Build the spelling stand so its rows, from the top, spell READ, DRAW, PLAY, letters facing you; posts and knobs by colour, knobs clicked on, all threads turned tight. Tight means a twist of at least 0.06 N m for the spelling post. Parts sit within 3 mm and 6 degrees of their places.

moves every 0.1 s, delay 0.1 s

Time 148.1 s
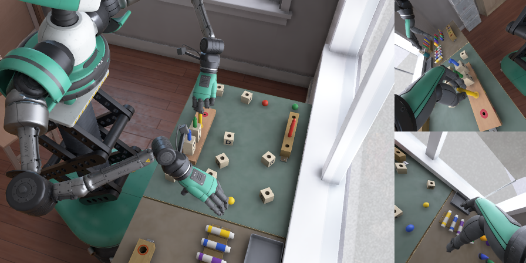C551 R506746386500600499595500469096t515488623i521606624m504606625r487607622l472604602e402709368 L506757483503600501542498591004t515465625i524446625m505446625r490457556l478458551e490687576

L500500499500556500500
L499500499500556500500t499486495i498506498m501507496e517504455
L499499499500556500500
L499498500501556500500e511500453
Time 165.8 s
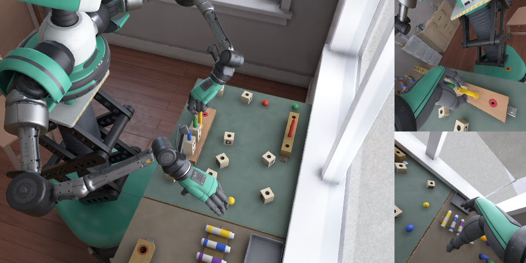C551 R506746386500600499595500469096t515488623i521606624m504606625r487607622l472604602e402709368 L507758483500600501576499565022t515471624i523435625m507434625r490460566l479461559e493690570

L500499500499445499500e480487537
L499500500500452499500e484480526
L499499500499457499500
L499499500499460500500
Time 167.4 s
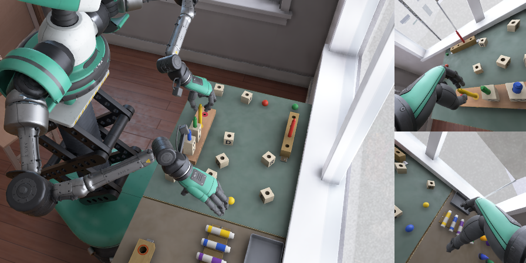C551 R506746385500600499595500469096t515488623i521606624m504606625r487607622l472604602e402709368 L507757483500600498404500471018t515470624i523438625m507437625r490460566l479461559e497693556

L499500501502462500500t500497500i500505500m500505500
L500499501502477500500i500505500m500505500
Lt500502500i500505500m500505500
Li500505500m500505500
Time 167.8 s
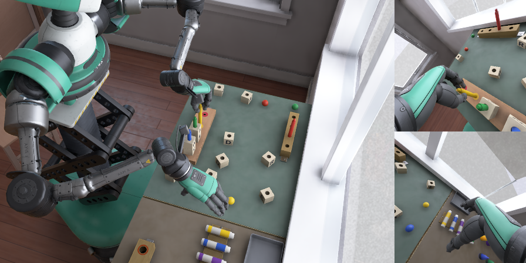C551 R506746385500600499595500469096t515488623i521606624m504606625r487607622l472604602e402709368 L507757483501600500427501432010t515468624i523443625m507443625r490460566l479461559e498693547

L499500500500502501500i500505500m500505500
L499500500500511501500t500497499i500501499m499501499e500491507
L500500499500523500500t501491498i499503498m499503497r500500498l500500498
L500500499500537500500t501485496i498505497m499506496r500500497
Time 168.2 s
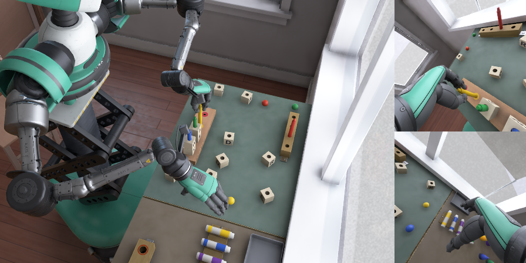C551 R506746386500600499595500469096t515488623i521606624m504606625r487607622l472604602e402709368 L507758483500600500424500435009t515470624i524447626m507446626r490460566l479461559e498692548

L500499500500548500500t501487497r500500497l501500497
L500499500499554500500i499506498r500500497e488485547
L500499500499555500500t500486496i499507497m500507497r500500497l501499497
L500499500500555500500t500484495i499508497r500500497
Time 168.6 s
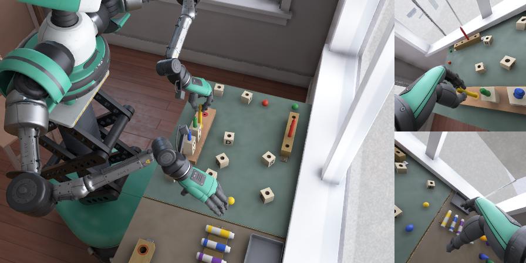C551 R506746385500600499595500469096t515488623i521606624m504606625r487607622l472604602e402709368 L507758483500600500400500500005t516466624i523447625m506446625r490460562l479461556e494686566

L500499500500555500500t500483494m499508496r500500497l500500498e477494546
L500500500499553500500r500500497l500500498
L500500501499551501500l500500498
L500500501499546501500e488491517
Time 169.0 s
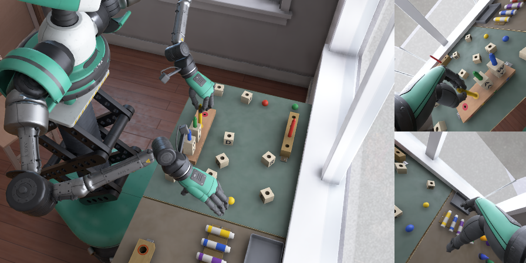C551 R506745385500600499595500469096t515488623i521606624m504606625r487607622l472604602e402709368 L506758482500600501427500569004t516465624i524448625m505446625r491460559l479460553e486684582

L501500500499541500500t500485495r499499498l500499499
L501499500499537500500
L501499501500535501500
L501500500500535501500t499485495r500498499l500499499e505499493
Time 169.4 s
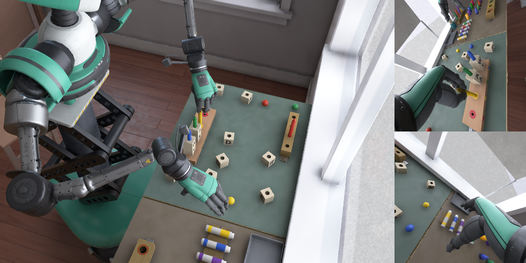C551 R506746385500600499595500469096t515488623i521606624m504606625r487607622l472604602e402709368 L506758482501600500470500595003t516465623i524448625m505446625r490459557l479459552e485681583

L501500500500535501500
L501499500499539500500
L501500500499545501500
L501499500500551501500t499483494i497510496m500510496r500499500e518513470
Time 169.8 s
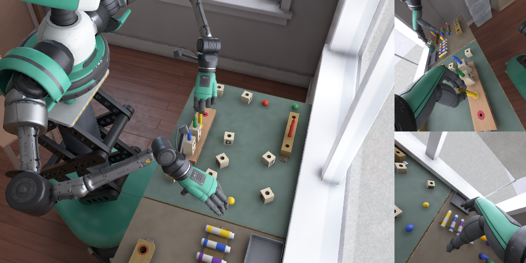C551 R506746385500600499595500469096t515488623i521606624m504606625r487607622l472604602e402709368 L506758483501600500527499596003t516465624i524448625m505446625r490458556l478458551e488685578

L500499499500554501500
L500499499500555501500t501483494i497509497e519507456
L500499500500555501500
L500499500501556501500e514502450
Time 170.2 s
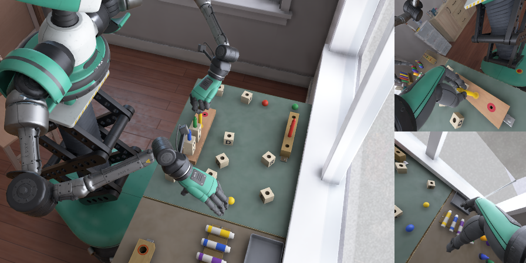C551 R506746385500600499595500469096t515488623i521606624m504606625r487607622l472604602e402709368 L506758483501600500580499560002t517464624i524447625m505448625r490457556l478458551e494688567

L499500500501556500500i497512495
L499500500501556500500t496487495i497511495m501505497e507498454
L499499501501555500500t493490496i497510496m501503498
L500499501501551500500t492488496i497511496e501494467
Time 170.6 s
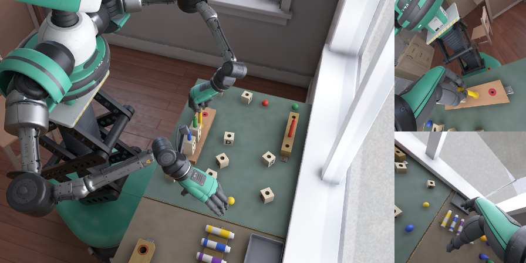C551 R506746385500600499595500469096t515488623i521606624m504606625r487607622l472604602e402709368 L506758483500600499597499478000t522462623i524446626m505451624r490457556l478458551e498688544

L500499501501542500500t491491497i497510496m500501499
L500499502501528500500t490489496i497512495
L500499502500514500500t489489495i497513494m500501499
Lt489487494i497514494
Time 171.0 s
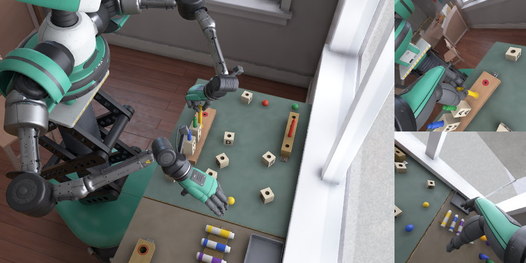C551 R506746385500600499595500469096t515488623i521606624m504606625r487607622l472604602e402709368 L506758483500600500575500434000t523461623i524445626m505453623r490457556l478458551e498687538

hold
Lt488488495
Lt494491497i497510496
L500498501t496496499i499504499
L500497501t500501500i500499500
Li500499500m500498500
L500497502t499502500i500499499m500497500
Lt498502500i500498499m500497500
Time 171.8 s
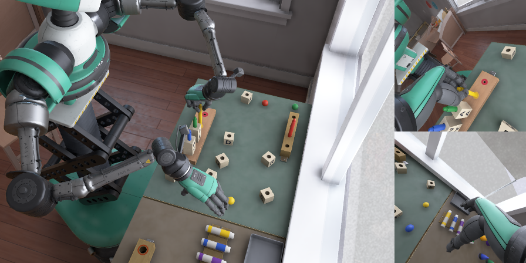C551 R506746385500600499595500469096t515488623i521606624m504606625r487607622l472604602e402709368 L506758483500600500572500431000t525462623i525443626m505453623r490457556l478458551e498687537

Lt498506500i500495499m500492500r500500501l500500501
Lt494515501i500487500m500480502r500502503l500501504
Lt493515501i499488500m501476502r500503504l500501503
Lt494508501i498493500m501481501r500503504l501502505
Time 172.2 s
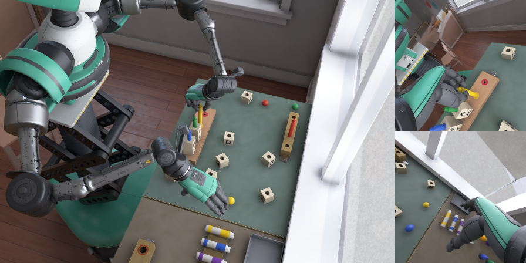C551 R506746385500600499595500469096t515488623i521606624m504606625r487607622l472604602e402709368 L507757483500600500572500431021t521472623i525435625m505439624r490458558l478459553e498687538

Lt496501501m501495501r500501506l500500503
R500498497 L499497499500497500500m501502501l500500503
R500493492 L499492499501492500500t499498500m500504501l500500502
R501490489 L500489499501491499500r500500502
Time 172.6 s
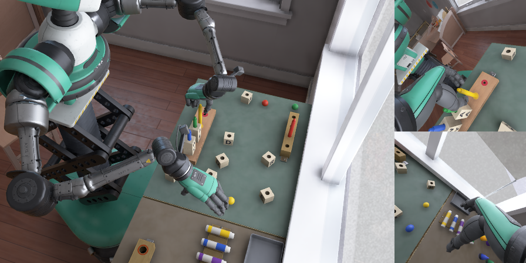C551 R506745385499600499595500469096t515488623i521606624m504606625r487607622l472604602e402709367 L506757483500600500574500433032t516476625i523431625m506429625r490460565l478460557e498687538

L500493500500494500500m500501500r500500501e500507505
L500498500500498500500l501500501e500517505
Le500524504
R500500497 L500498499500497500500t499504500i500497500m500497500l500501501e499522503
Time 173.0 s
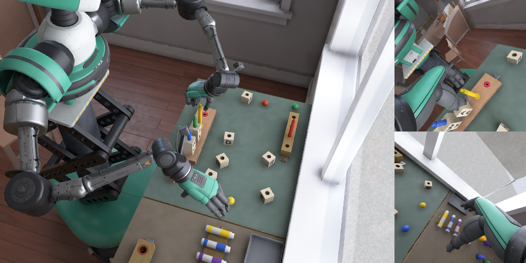C551 R507743382500600499595500469096t515488623i521606624m504606625r487607622l472604602e402708367 L506754483501600501579500439030t516475624i523431625m506431625r490460566l479460559e498692540

R502496479 L501488492501482499500t499509500i500492500m500492500l500501501
R503493460 L502478484503465498500
R503495453501500500500 L503477476505452498500t500505500
R504497458 L504482471506446499500e500497501
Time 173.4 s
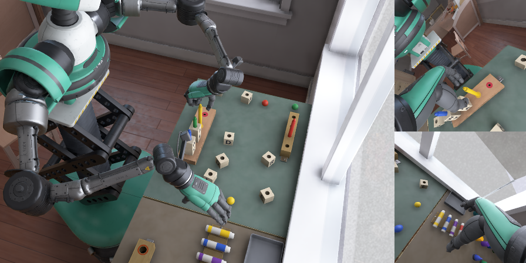C551 R507742372499600499595500469096t515488623i521606624m504606625r487607622l472604602e401707367 L507749479502600504594500467045t515483624i524423625m506423625r490460566l479461560e498694540

R503499470 L505489470506444500500e500498505
R502499482 L506492471505444501500e500498511
R500499492 L505495473504443502500e500500517
R500499498 L505496474504443503500e499499522
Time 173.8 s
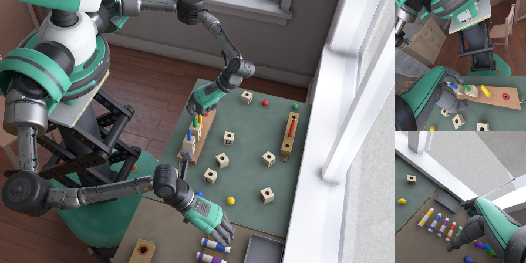C551 R509741361500600500595501469096t515488623i521606624m504606625r487607622l472604602e402706367 L509745467495599512591500542046t515484624i523423625m506423625r490460566l479461560e498694543

L505498475503443504500e498498525
L505500476502444504500e497495528
L505500477501444504500e497492527
L504501478500445505500e497488523
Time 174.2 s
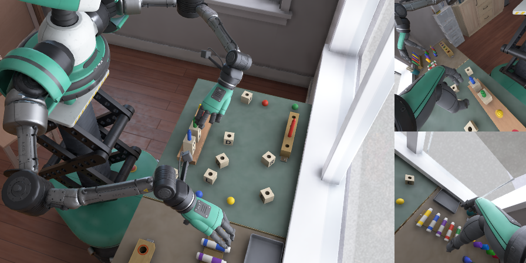C551 R509741361500600500595500469096t515488623i521606624m504606625r487607622l472604602e402706367 L510744457482598507534499594047t515484624i523423625m506423625r490460566l479461560e497692552

L503501480499450504500e497483516
L502502483499455504500e498479509
L502503484498458503500
L501505485498460503500e500483496
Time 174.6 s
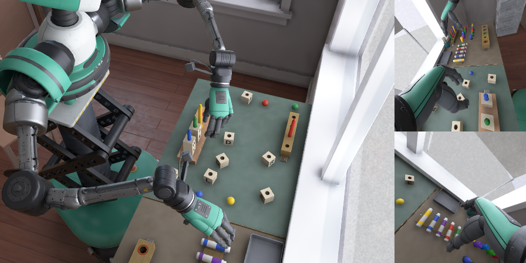C551 R509741361500600500595500469096t515488623i521606624m504606625r487607622l472604602e402707367 L512744449475597492467500594047t515484624i523423625m506423625r490460566l479461560e497684556

L500504485498462503500e501498493
L499506485498461503500e503520490
L500508483497455503500e503540484
L502511482495449502500e503541471
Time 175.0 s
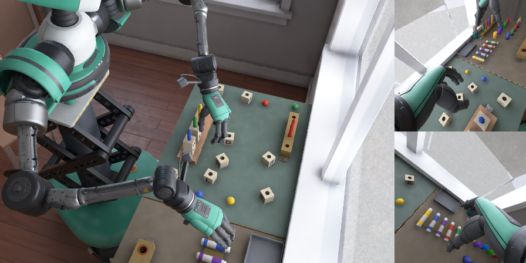C551 R508741361500600500595500469096t515488623i521606624m504606625r487607622l472604602e402707367 L512746442480595477423499564047t515484624i523423625m506423625r490460566l479461560e498690552

L503514481494445501500e501532457
L501519481495444500500e498525443
L499522482495443499500e492525434
L498526485495443498500e483527430
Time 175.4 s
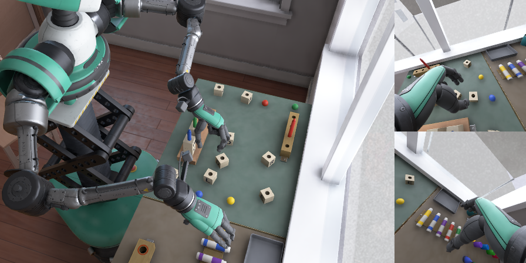C551 R509741361500600500595500469096t515488623i521606624m504606625r487607622l472604602e402706367 L514752434502592461400500494047t515484624i523423625m506423625r490460566l479461560e497702532

L498530488496445498500e475529431
L498532490497449497500e468528435
L497532494498458497500e467524446
L498526497499468497500e470517459
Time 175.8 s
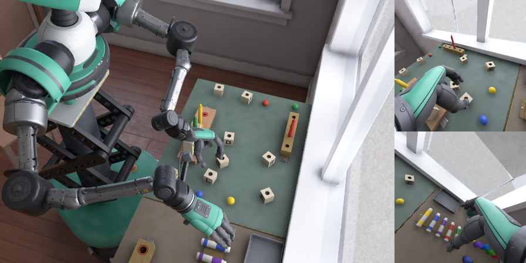C551 R509742361500600500595500469096t515488623i521606624m504606625r487607622l472604602e402706367 L515765429532589468430500429047t515484624i523423625m506423625r490460566l479461560e485713507

L499518499499479498500e478510474
L498512500500488499500e486507484
L499506500500495500500
hold
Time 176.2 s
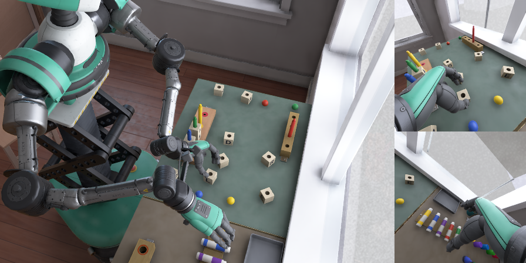C551 R509741361500600500595500469096t515488623i521606624m504606625r487607622l472604602e402706367 L514771429541588477451500413047t515484624i523423625m506423625r490460566l479461560e478716499

hold
L500499501500500500500
L500499501
L500504500
L500510500e494510500
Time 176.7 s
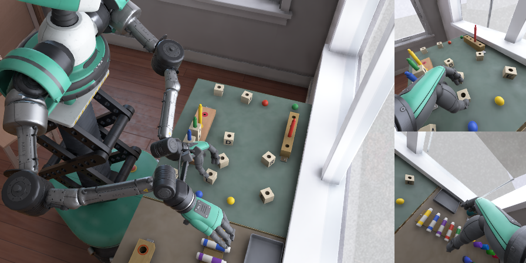C551 R509741361500600500595500469096t515488623i521606624m504606625r487607622l472604602e402706367 L515772429541588477452500413047t515484624i523423625m506423625r490460566l479461560e478716499

L499517500e492514499
L499519501
L500518501
L500513501t500499500m500501500
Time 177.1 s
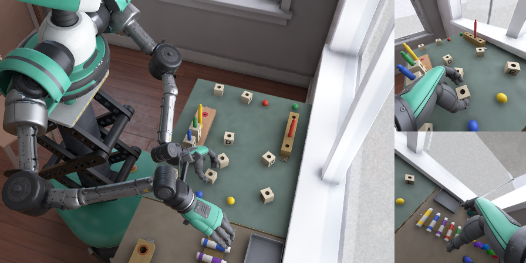C551 R509741361500600500595500469096t515488623i521606624m504606625r487607622l472604602e402706367 L514779429541588478451500413047t515484624i523423625m506423625r490460566l479461560e476720499

L500508500t500495500i500504500m500505500
L500504500t500495500
Lt500495500i500504500m500505500
Lt500496500i500504500m500505500
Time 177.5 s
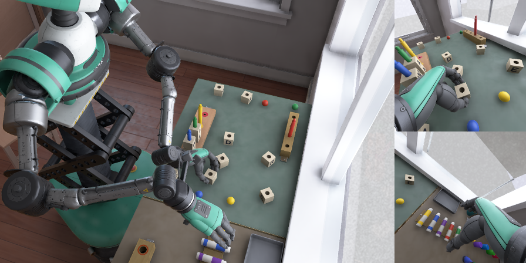C551 R509741361500600500595500469096t515488623i521606624m504606625r487607622l472604602e402706367 L515782429541588478451500413037t515479624i523426625m506428625r490460566l479461560e474721498

Lt500496500i500504500m500505500
Lt500496500i500504500m500505500
Lt500501500i500504500m500500499
Li500504500m500499499
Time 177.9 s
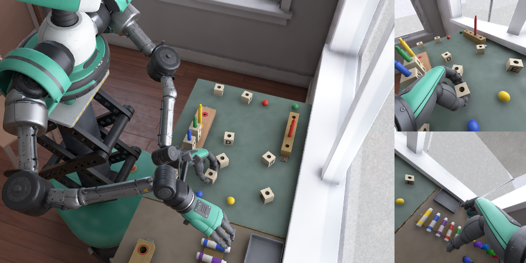C551 R509741361500600500595500469096t515488623i521606624m504606625r487607622l472604602e402706367 L514782429541588477451500413032t515478625i524431625m506431626r490460566l479461560e474721498

Lt500496499i500501500m500503499
Lt501489498i500502499m500506499r500499498l500499498
Lt501483497i499504499m500508499r500500497l501500497
L499498500i499505499m500507498r500500497l501500497
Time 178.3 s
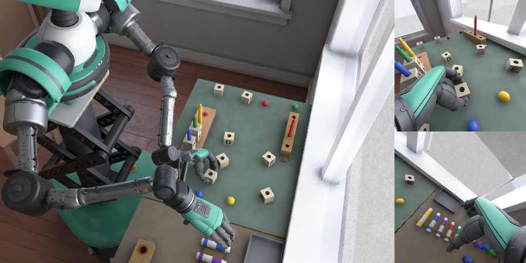C551 R509741361500600500595500469096t515488623i521606624m504606625r487607622l472604602e402706367 L514782429541588477451500413031t515477624i524431625m507432625r490460565l479461559e474721498

L499491500i499506499m499508498r500500497l501499497
L500481500m499509497r500500497l501500498
L501466501r500500497l500500498
L500454501r500500497l500500498
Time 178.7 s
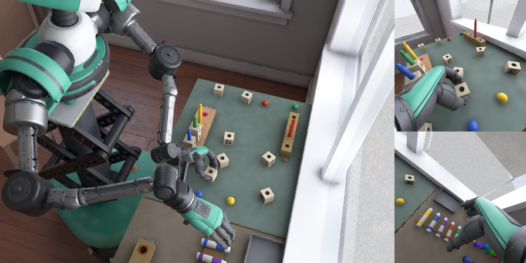C551 R509741361500600500595500469096t515488623i521606624m504606625r487607622l472604602e402706367 L514777429541588477451500413030t515476624i523431625m506432626r490460561l479460555e476720499

L500451501500503500500e516480507
L500453503500507500500r500499498l500499498e518479512
L500454510500515500500e525480527
L499456520500523500500e530482544
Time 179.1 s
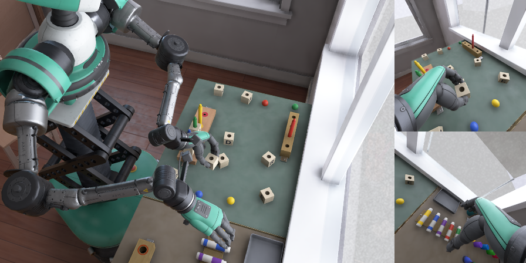C551 R509741361500600500595500469096t515488623i521606624m504606625r487607622l472604602e402706367 L514755430539588473443500418030t515476625i523431625m506432626r491459558l479460553e485711505

L498464533500529499500r499499498l500499499e532485563
L497475543500533499500e528487578
L496488550500536500500e519489591
L495496552500538500500r500498499l500499499e507489599
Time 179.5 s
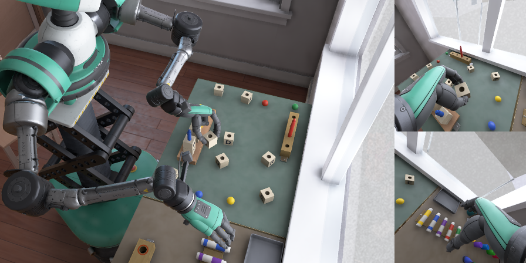C551 R509742361500600500595500469096t515488623i521606624m504606625r487607622l472604602e402706367 L513744443527588460416501445030t515476625i523431625m506432626r490459556l478459552e494707525

L495499553499539500500e492487603
L494500553499538500500e478486602
L494500553499536501500e465484595
L494500551499533501500e456483583
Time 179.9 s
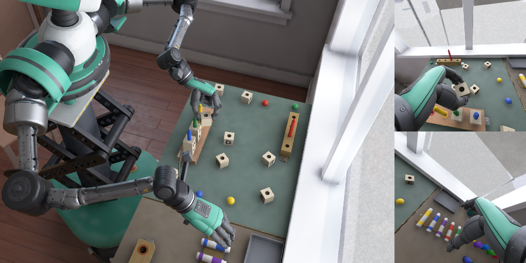C551 R509741361500600500595500469096t515488623i521606624m504606625r487607622l472604602e402707367 L510744466500587451400501501030t515476625i523431625m506432626r490457556l478458551e489700575

L495499545499526500500e456484564
L496499537499519500500
L498500525500511500500
L499500515500506500500
